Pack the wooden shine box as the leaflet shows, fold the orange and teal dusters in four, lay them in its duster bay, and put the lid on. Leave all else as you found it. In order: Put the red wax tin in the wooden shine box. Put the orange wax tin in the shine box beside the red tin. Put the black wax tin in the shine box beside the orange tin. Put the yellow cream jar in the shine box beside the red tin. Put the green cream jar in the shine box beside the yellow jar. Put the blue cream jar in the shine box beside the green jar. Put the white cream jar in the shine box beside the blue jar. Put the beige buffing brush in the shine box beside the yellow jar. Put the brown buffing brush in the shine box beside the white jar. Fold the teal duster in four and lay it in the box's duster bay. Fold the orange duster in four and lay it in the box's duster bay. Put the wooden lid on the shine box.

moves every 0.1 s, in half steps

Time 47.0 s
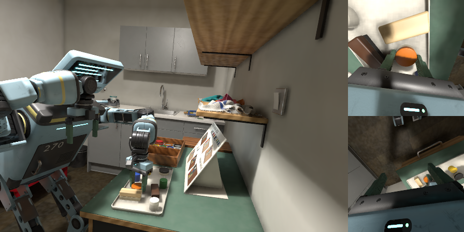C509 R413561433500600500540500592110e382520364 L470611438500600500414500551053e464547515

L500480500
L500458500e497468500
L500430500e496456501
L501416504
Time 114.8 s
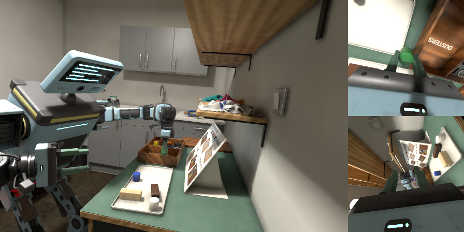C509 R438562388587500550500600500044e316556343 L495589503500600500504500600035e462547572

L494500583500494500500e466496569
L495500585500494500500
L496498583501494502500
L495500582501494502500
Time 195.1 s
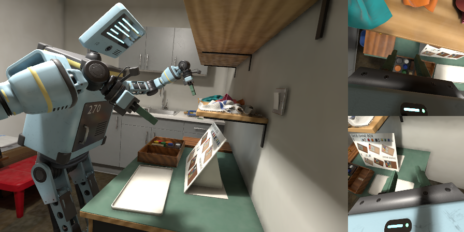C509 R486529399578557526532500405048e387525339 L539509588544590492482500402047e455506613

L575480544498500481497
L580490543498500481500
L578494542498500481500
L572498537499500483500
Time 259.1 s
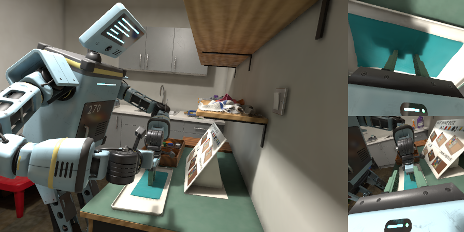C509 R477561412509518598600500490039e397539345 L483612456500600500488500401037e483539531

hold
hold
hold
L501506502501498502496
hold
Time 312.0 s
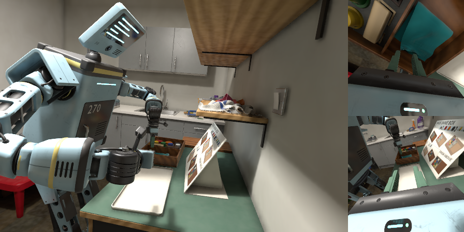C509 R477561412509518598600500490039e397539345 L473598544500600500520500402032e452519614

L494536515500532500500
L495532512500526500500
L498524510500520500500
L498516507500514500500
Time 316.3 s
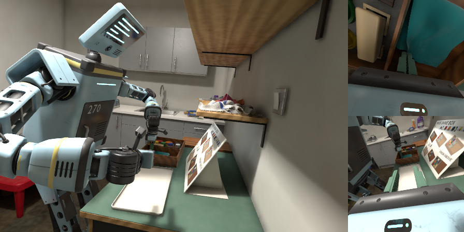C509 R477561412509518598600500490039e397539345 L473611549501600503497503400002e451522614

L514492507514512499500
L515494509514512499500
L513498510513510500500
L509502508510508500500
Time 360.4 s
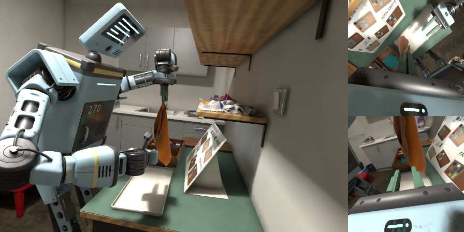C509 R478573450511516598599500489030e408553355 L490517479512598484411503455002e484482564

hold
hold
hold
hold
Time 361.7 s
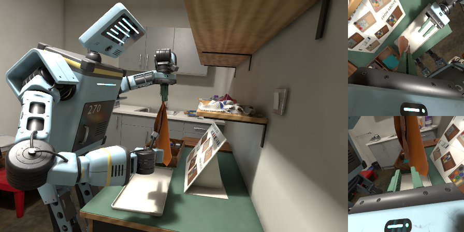C509 R481574455499515599600500501027e416555360 L490517479512598484411503455002e484482564

R515502531502480499500
R518500532500480500500
R517500530500480500496
R514500530500478500500
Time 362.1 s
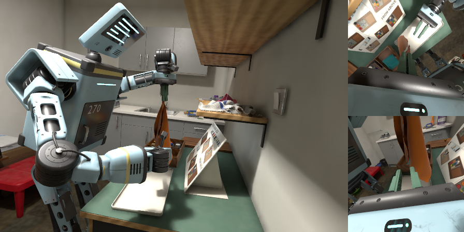C509 R485574461484514598599500516023e426557368 L490517479512598484411503455002e484482564

R511502532500478500500
R507502533500484500500
R501504536500490500500
R494504536500492500500
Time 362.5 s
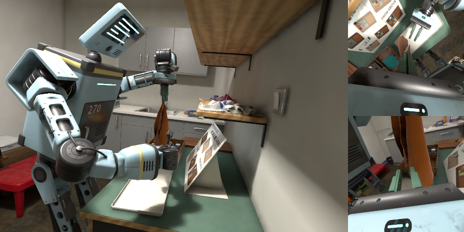C509 R486574469473514595596500527023e435557377 L490517479512598484411503455002e484482564

R491502536500492500500
R488502536500494500500
R488502536
R488502533
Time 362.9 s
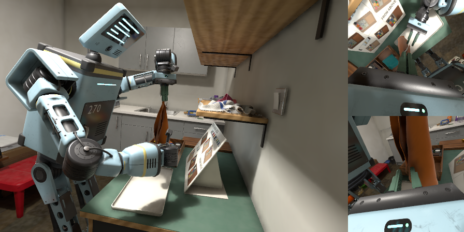C509 R484575477470514594595500530023e437558381 L490517479512598484411503455002e484482564

R490498529
R494498521
R496500514
hold
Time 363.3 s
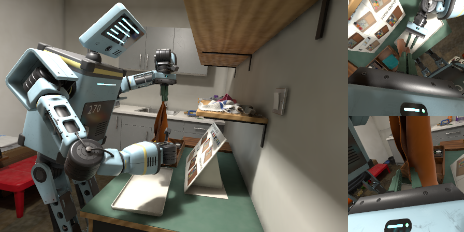C509 R482575481470514594595500530023e438559383 L490517479512598484411503455002e484482564

hold
hold
hold
hold
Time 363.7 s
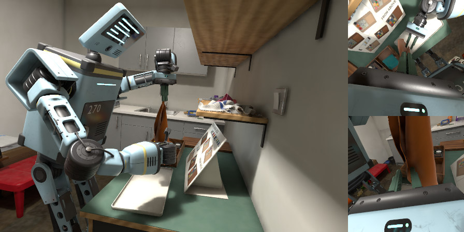C509 R482575481470514594595500530023e438559383 L490517479512598484411503455002e484482564

hold
hold
hold
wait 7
R500500503500500500495
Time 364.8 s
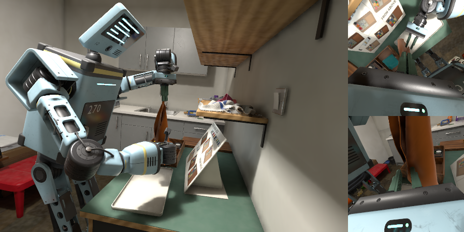C509 R482575481470514594595500530023e438559383 L490517479512598484411503455002e484482564

R501500504500500500490
R501500507
hold
R500500503
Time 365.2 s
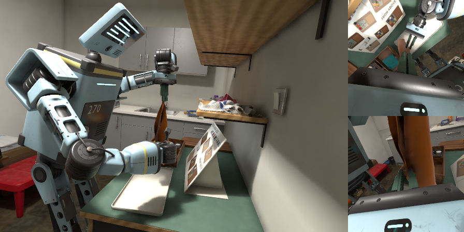C509 R482575482470514594595500530013e438560384 L490517479512598484411503455002e484482564

R500500500500500500487
hold
hold
hold
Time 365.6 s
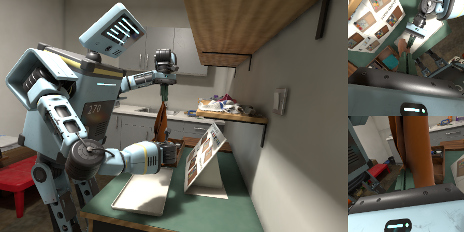C509 R482575482470514594595500530002e438560384 L490517479512598484411503455002e484482564

hold
hold
hold
hold
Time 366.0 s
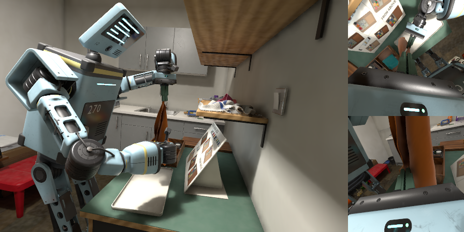C509 R482575482470514594595500530002e438560384 L490517479512598484411503455002e484482564

hold
hold
hold
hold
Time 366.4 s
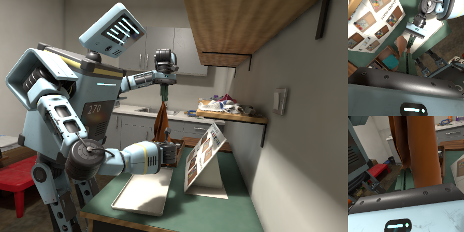C509 R482575482470514594595500530002e438560384 L490517479512598484411503455002e484482564

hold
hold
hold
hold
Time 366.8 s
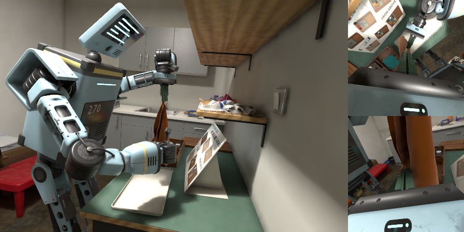C509 R482575482470514594595500530002e438560384 L490517479512598484411503455002e484482564

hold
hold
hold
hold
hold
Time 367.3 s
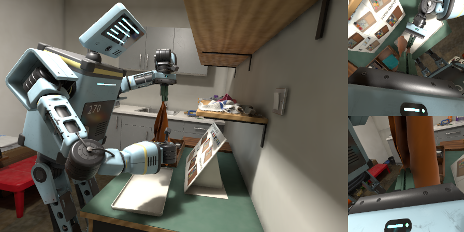C509 R482575482470514594595500530002e438560384 L490517479512598484411503455002e484482564

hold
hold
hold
R498496488494502499500 L499500498500502500500
R494492474487506497500 L497502500502504499500
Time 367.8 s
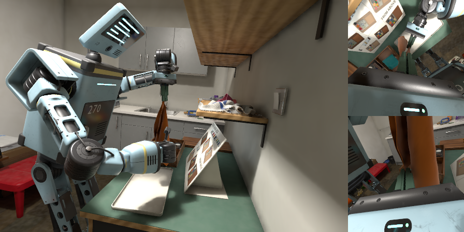C509 R482574480471517594596500529002e438559383 L490517479511598484410503456002e484482563

R491486455481510495500 L493502501502504499500
R487484443475510495500e483450429 L490504500502506499500
R486482436472510495500 L488504502502506499500
R486482436471510493500 L488506502500506497500
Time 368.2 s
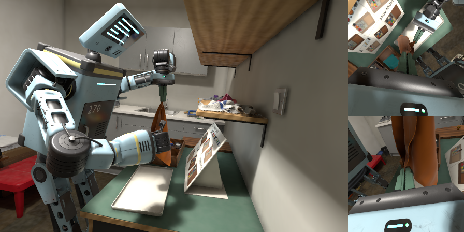C509 R480571468480535591598501521002e434549369 L488518480512598485409505460002e484482563

R487482438472512492500 L488508502500506497500
R486480439472512495500 L488508502503506497500
R486478442471510496500 L489508499503506497500
R487474446471510496500 L489508499503506497500
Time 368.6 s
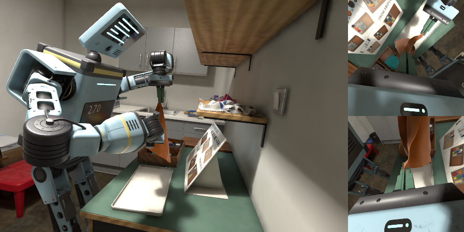C509 R477566455489555583599500513002e428538357 L485520480514598485407508464002e484482563

R486474452469510497500 L490510500
R486474455470510499500 L491510502502506499500
R486472457470508499500 L488510502503506497500
R484472456469508500500 L488512502503506497500
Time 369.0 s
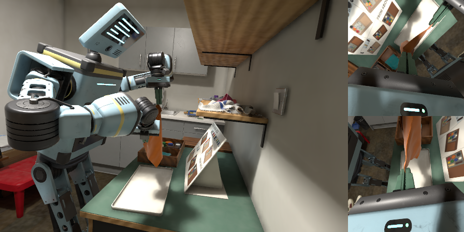C509 R474560445496572569600501506002e425527351 L483522480515598487406510468002e484483563

R486472457467508498500 L487516500503506497500
R488474461469508497500 L484520500503506497500
R488476466470508499500 L483522501503506497500
R489480471470510499500 L484524500502506499500
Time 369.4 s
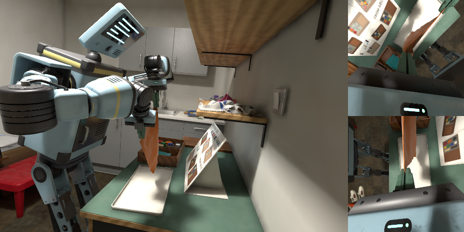C509 R471554437501586551600500499002e424518349 L480527480516598488405512472002e484483562

R488482473469510494500e507460499 L484526500503506500500
R487482475470508491500 L483528501504506499500e502502493
R484480474470508491500 L482532500504506499500
R482480476470508491500 L482534500502506499500
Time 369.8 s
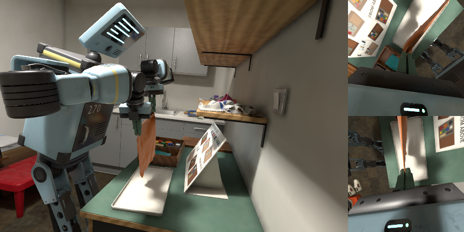C509 R468550432509595531600493493002e425510349 L476533480516598490404513477002e485485561

R482482478470508491500 L482538500503506500500
R482480481471508490500 L483536501504506499500
R484484484474508493500 L482534500504506499500
R489488486476506494500 L484530500502504499500
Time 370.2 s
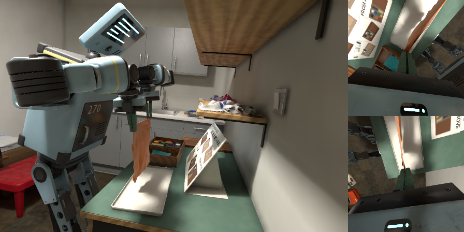C509 R464546428516598510598485490002e428504351 L472541480516598492403514482002e486488559

R491490489482504494500 L489524499500504500500
R494492492487504497500 L493516501
R496498495493502498500 L496508501
R499500498 L498502501502500499500
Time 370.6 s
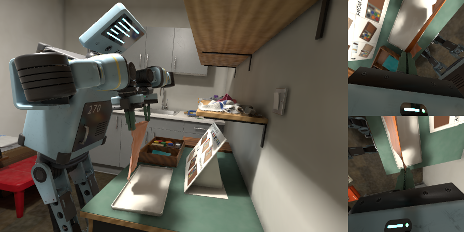C509 R463545427518598502598482489002e431501353 L471544480516598491403514483002e487490558

hold
hold
hold
hold
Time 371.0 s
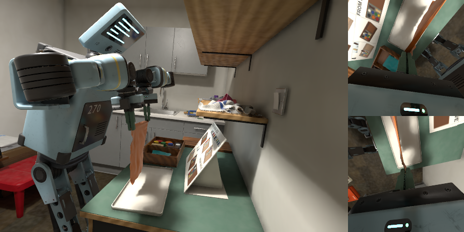C509 R463545427518598502598482489002e431501353 L471544480517598492403515483002e487490558

hold
hold
hold
hold
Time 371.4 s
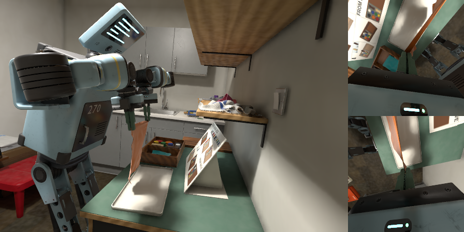C509 R463545427518598502598482489002e431501353 L471544480517598492403515483002e487490558

hold
hold
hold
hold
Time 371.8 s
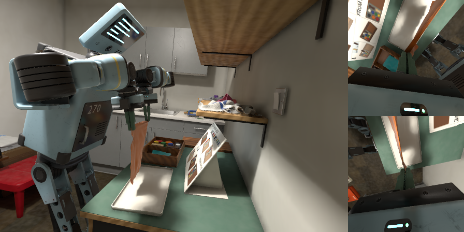C509 R463545427518598502598482489002e431501353 L471544480517598492403515483002e487490558

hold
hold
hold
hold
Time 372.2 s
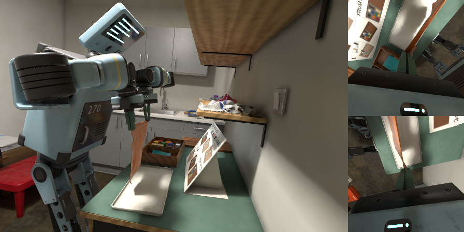C509 R463545427518598502598482489002e431501353 L471544480517598492403515483002e487490558

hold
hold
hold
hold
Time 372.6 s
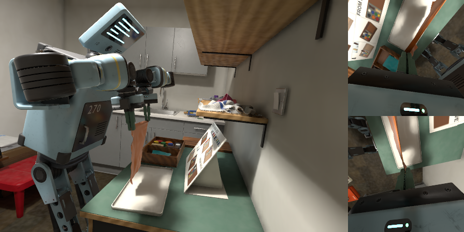C509 R463545427518598502598482489002e431501353 L471544480517598492403515483002e487490558

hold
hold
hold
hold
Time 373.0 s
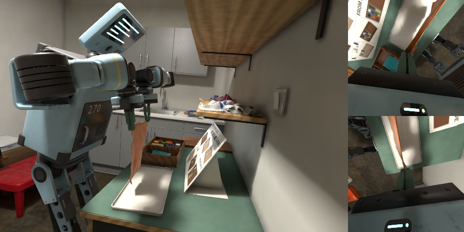C509 R463545427518598502598482489002e431501353 L471544480517598492403515483002e487490558

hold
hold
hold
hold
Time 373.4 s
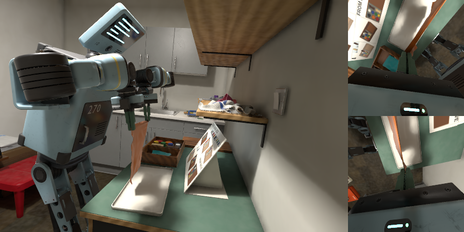C509 R463545427518598502598482489002e431501353 L471544480517598492403515483002e487490558

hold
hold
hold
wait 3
R496508501 L496510501
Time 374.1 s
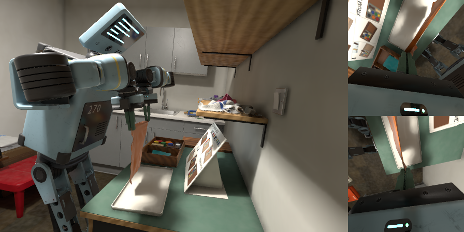C509 R463545427518598502598482489002e431501353 L471544480517598492403515483002e487490558

R491518502 L491520502500502500500
R486530501501502502500 L487532503501504502500
R484538500 L485538504500504500500
R493542498500502500500 L493542501502504499500
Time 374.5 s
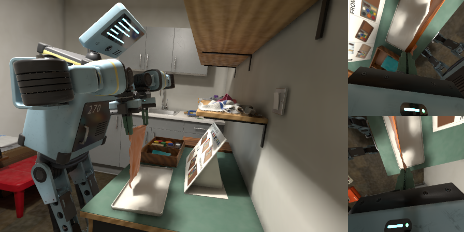C509 R460551427518598502598483488002e430504352 L468550480516598491402515485002e488493557

R505542496 L504542499
R522536495 L520538496e503516500
R533530493 L533532496
R539526494 L539528497
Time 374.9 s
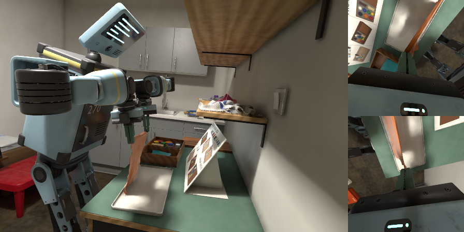C509 R464559426518598502598483488002e430509352 L472558480517598492402515486002e488497557

R539528494 L539528494
R539528494e505508503 L539528494
R538528492 L537528495
R536528493 L537528495500500500500
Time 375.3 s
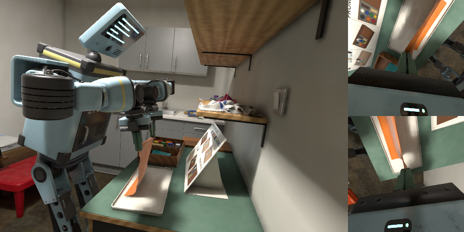C509 R472565425518598502598483488002e432511353 L480564478516598492402515486002e489502558

R536530493500502500500 L535532495
R533532493501502502500 L535534495500500503500
R532534494501500502500 L535534495
R532534494500500503500 L532536494500500503500
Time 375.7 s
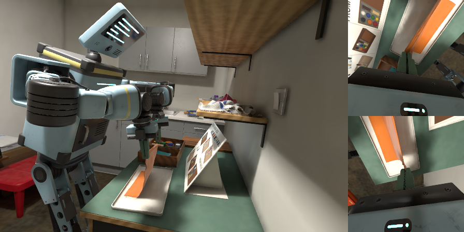C509 R479572423516599502598484487002e433515355 L487571477515599492402513486002e489506557

R532534494500500503500 L530536496503500503500
R532534494501500502500 L530536496503500503500
R529536494501500502500 L529536494500500503500
R529536494500500503500 L527538496500500503500
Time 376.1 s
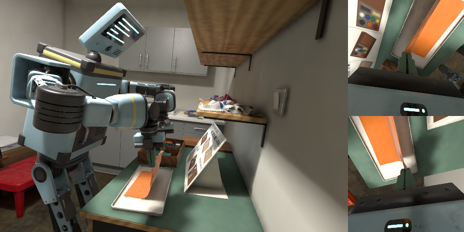C509 R486580422514599503598486487002e436519357 L494579476512599493402511486002e489511556

R526538494501500504500 L526536497
R525534495 L524534498500500503500
R520528496501500502500 L522530498
R516522497 L516522497501500502500
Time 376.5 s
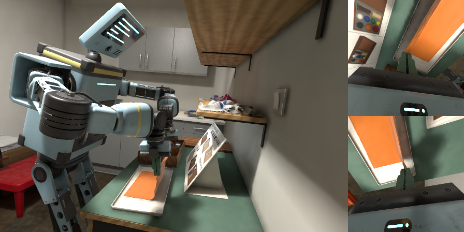C509 R491587421512599503599489488002e438522359 L499586475510599493401509486002e489516555

R512514498 L510514497
R506508498 L506508498
hold
L500500503
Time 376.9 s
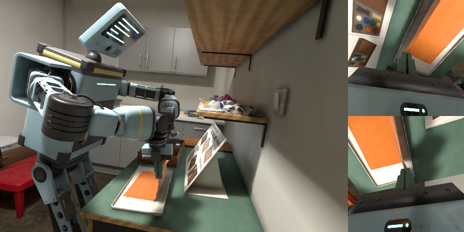C509 R493589421512599504599489488002e438523360 L500588474510599493401509487002e489517553

hold
hold
hold
R492498499 L493500501
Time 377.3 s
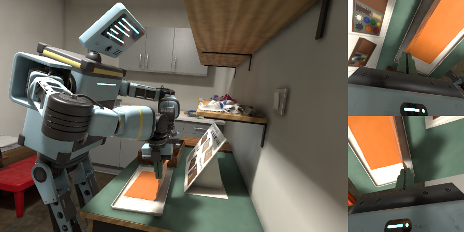C509 R493589421512599504599489488002e438523360 L500588475510599493401509487002e489517554

R483498501499502496500 L484498503499500496500
R473498504499502493500e490494488 L475498505499500493500e501490507
R467500507498500491500 L469498507498500491500
R464500507498500491500 L467500507500500490500
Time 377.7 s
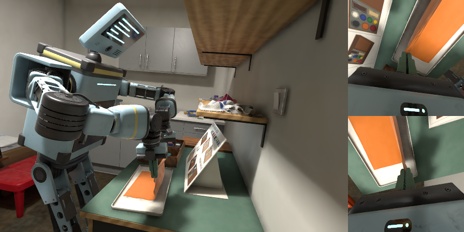C509 R487589422516599503598484487002e436523358 L496588475514599492402513486002e489516555

R464502507498500491500 L467502507500500490500
R465506505498500491500 L468506506498500491500
R465510505498500491500 L468510506498500491500
R467514507498500491500 L468516506500500490500
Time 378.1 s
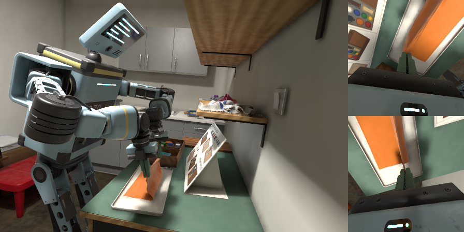C509 R480590423523597501597477488002e432524355 L489589477521597490403520486002e489516556

R468518506498500491500 L470518504500500490500
R470522504498500491500 L471520506499500493500
R471524503500500490500 L473522504499500493500
R473526504498500491500 L473526504499500493500
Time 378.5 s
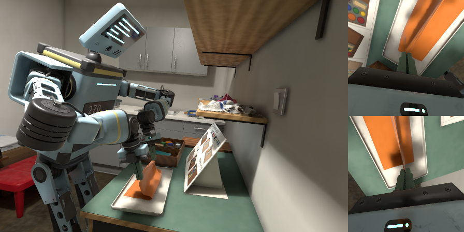C509 R473595424529596500595471488002e429528354 L482593478527596490404526486002e489520555

R475528505499500493500 L477528503499500493500
R478530505499500493500 L480530504499500493500
R480532504499502493500 L483532504499500493500e497520490
R483532504499500493500 L483532504499500493500e497520490
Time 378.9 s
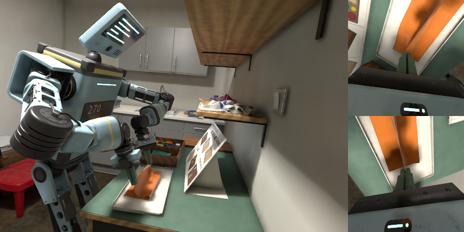C509 R468601425535594499593466488002e427533354 L478600478533594489406531486002e488525553

R483532504498500494500 L483532504499500493500e495524491
R484530503499500496500 L484530503499500496500e495524491
R487526503499500496500 L487526503499500496500
R488520502499500496500 L491520502
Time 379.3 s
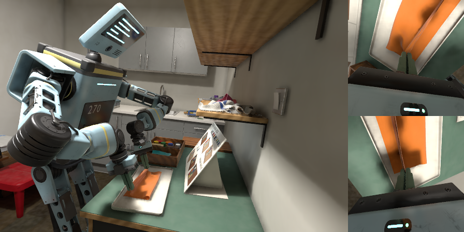C509 R465607426538593498592462489002e425537355 L475606479536592488407535485002e487530551

R494512502 L493514501500500497500
R497506500
L498502501
R500500500
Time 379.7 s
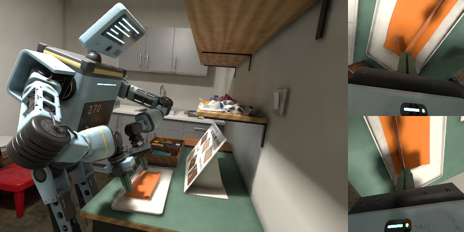C509 R464609426539592498591461489002e425539355 L474608479538592488408536485002e487532550

hold
R500500500
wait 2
L503500500
L507502499
L513502500
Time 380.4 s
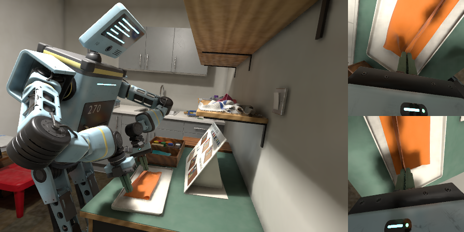C509 R464609426539592498591461489002e425539355 L474608479537592488408536486002e487531550

L514502499
L513502500
hold
L503500500
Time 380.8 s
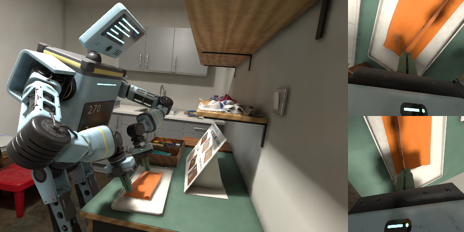C509 R464609426539592498591461489002e425539355 L477609479537592488408536485002e487531551

hold
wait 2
R497500500500500500510 L498500501500500500507
R496500501500500500513 L498498501500500500513
R494498499 L496498501
